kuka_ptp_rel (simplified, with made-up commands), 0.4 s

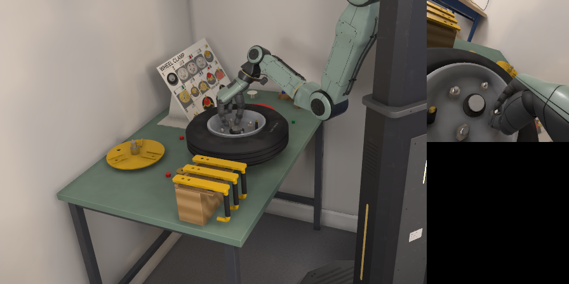R joints -12 13 97 33 -92 -58, 542 216 847, 0 0 -100, 25 97 0, 11, tips 21 36 149, 21 77 150, 8 54 84, -13 50 74. Torso joints 669. Base. Camera -956 907 1647, 82 -33 -47, -42 -91 -8

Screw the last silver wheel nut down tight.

GRIP(0.0)
SET_thumb({thumb_x -12.8, thumb_y 10.1, thumb_z -1.0})
SET_index({index_x 11.9, index_y -10.0, index_z -1.0})
